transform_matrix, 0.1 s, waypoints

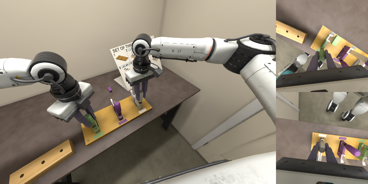R 473 -106 956, 0 0 -100, -32 95 0, 27. L 386 139 955, 0 0 -100, 86 -51 0, 27. Base. Camera 148 -18 1336, 68 -15 -72, -22 -97 0
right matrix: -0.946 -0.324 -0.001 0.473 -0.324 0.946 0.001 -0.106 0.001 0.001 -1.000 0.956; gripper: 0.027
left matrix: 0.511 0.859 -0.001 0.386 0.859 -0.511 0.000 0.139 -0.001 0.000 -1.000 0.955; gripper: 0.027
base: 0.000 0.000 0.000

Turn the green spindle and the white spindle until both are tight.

right matrix: -0.989 0.147 -0.001 0.475 0.147 0.989 0.001 -0.107 0.001 0.001 -1.000 0.956; gripper: 0.000
left matrix: 0.839 0.544 -0.001 0.386 0.544 -0.839 0.001 0.139 -0.001 -0.001 -1.000 0.954; gripper: 0.000
